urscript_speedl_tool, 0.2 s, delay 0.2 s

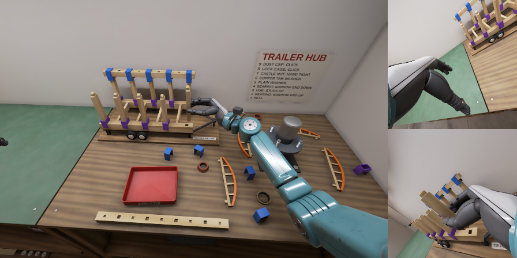R -11 379 515, -100 1 2, 2 -2 100, 20, tips 15 28 124, 21 62 126, 4 62 125. L -470 322 233, 0 100 0, 25 0 -97, 96, tips 15 12 123, 21 -106 124, 4 -106 125. Base. Head -14 44. Camera 563, 0 69 72, 100 0 0

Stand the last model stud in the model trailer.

speedl(in_tool([-0.030, 0.002, 0.002, -0.01, 0.01, 0.00]), a=5) # right
rq_move(242) # right
set_thumb([0.000, 0.000, 0.000]) # right
set_index([0.000, 0.000, 0.000]) # right
set_middle([0.000, 0.000, 0.000]) # right
speedl(in_tool([0.000, 0.000, 0.000, 0.00, 0.00, 0.00]), a=5) # left
rq_move(0) # left
set_thumb([0.000, 0.000, 0.000]) # left
set_index([0.000, 0.000, 0.000]) # left
set_middle([0.000, 0.000, 0.000]) # left
set_base([0.000, 0.000, 0.00])
set_head([0.00, 0.00])
